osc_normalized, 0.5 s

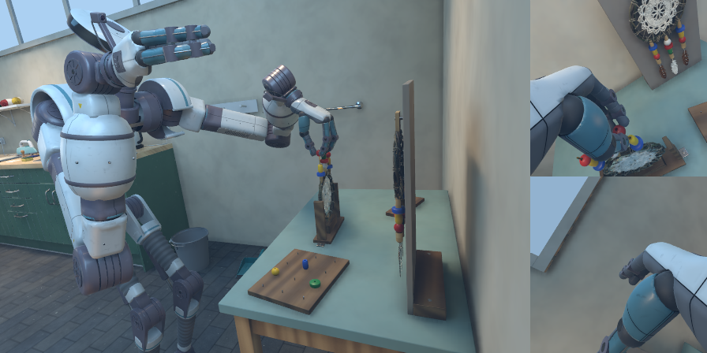R 740 -226 596, 73 68 3, 68 -72 -9, 119, tips 21 -14 152, 30 130 154, 6 130 155. L 700 252 300, 0 1 -100, -99 -16 0, 10, tips 21 -42 153, 34 -71 154, 8 -73 154. Base. Camera 1161 -660 501, -58 77 -25, 81 57 -13

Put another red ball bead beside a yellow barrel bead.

[0.000, 0.000, 0.000, 0.000, 0.000, 0.000, -1.00, 0.000, 0.000, 0.000, 0.000, 0.000, 0.000, 0.000, 0.000, 0.000, -0.005, -0.003, -0.075, 0.000, 0.000, 0.000, 1.00, 0.000, 0.016, 0.004, -0.001, -0.010, 0.002, 0.007, -0.013, 0.007, 0.000, 0.000, 0.000]
